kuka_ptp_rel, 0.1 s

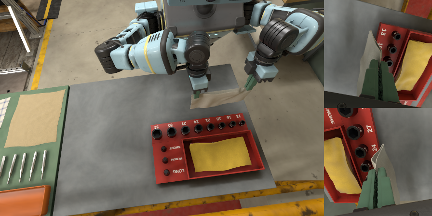R joints 147 30 -81 100 -77 99 -18, 508 -100 214, 19 7 -98, -98 -1 -19, 3. L joints 147 31 -81 102 -78 99 -17, 506 109 215, 21 -5 -98, 98 0 21, 3. Torso joints 274. Base. Camera 802 -240 775, -42 0 -91, 13 99 -6

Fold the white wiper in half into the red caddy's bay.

R: PTP_REL {A1 -0.26, A2 -0.55, A3 -0.30, A4 -2.61, A5 -1.63, A6 -0.36, A7 -1.86}
R: GRIP(0.0)
L: PTP_REL {A1 -0.26, A2 -1.25, A3 -0.37, A4 -2.86, A5 -1.90, A6 -0.53, A7 -2.03}
L: GRIP(5.5)
